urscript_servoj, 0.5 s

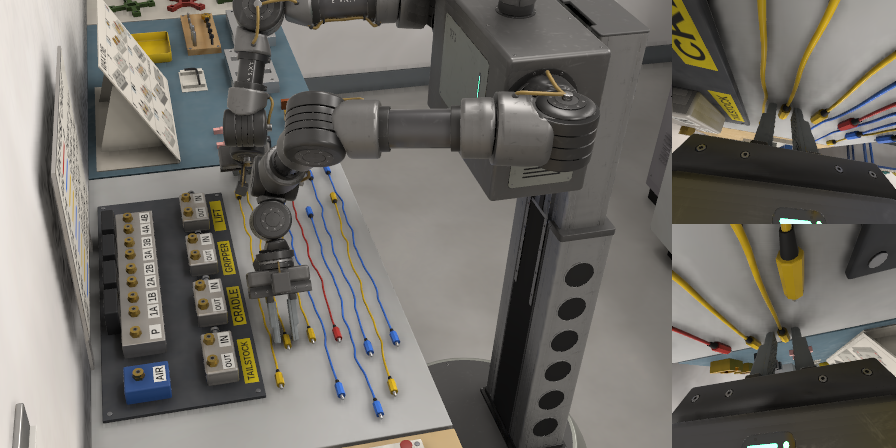R joints 92 12 -148 92 -73 -6 -97, 488 -389 17, -1 -65 -76, 100 -1 0, 21. L joints 90 -17 -145 76 -76 14 -91, 491 170 16, 0 63 -78, -100 0 1, 21. Torso joints 756. Base. Camera 686 1341 1135, -19 -78 -59, -97 23 1
servoj([1.6094, 0.2066, -2.5772, 1.6137, -1.2750, -0.1095, -1.6995]) # right
rq_move(206) # right
servoj([1.5693, -0.2892, -2.5328, 1.3345, -1.3211, 0.2478, -1.5802]) # left
rq_move(206) # left
set_torso([0.756])
set_base([0.000, 0.000, 0.0000])

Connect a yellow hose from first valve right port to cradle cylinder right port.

servoj([1.6082, 0.2065, -2.5774, 1.6112, -1.2746, -0.1094, -1.7011]) # right
rq_move(255) # right
servoj([1.5716, -0.2847, -2.5291, 1.3443, -1.3167, 0.2380, -1.5701]) # left
rq_move(254) # left
set_base([0.000, 0.000, -0.0001])
